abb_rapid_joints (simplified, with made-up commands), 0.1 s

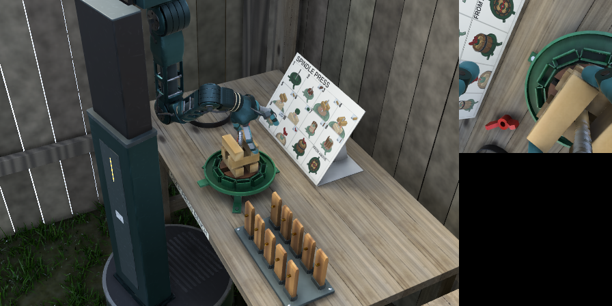R joints 90 -9 143 59 -97 136, 227 -238 187, 38 -12 -92, -88 28 -39, 119, tips 0 -74 153, 55 32 154, -57 33 154. Torso joints 704. Base. Camera -806 -1302 1302, 51 59 -63, 76 -65 1
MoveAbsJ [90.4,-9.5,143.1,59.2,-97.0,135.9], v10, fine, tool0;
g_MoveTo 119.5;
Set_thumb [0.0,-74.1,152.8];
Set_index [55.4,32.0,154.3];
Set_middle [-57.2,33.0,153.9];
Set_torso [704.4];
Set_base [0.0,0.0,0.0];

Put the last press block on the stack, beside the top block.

MoveAbsJ [90.8,-8.3,142.6,60.1,-99.1,136.0], v50, fine, tool0;
g_MoveTo 104.7;
Set_thumb [0.0,-74.2,152.7];
Set_index [49.0,28.3,155.0];
Set_middle [-50.3,29.1,154.8];
Set_base [0.1,0.0,0.0];
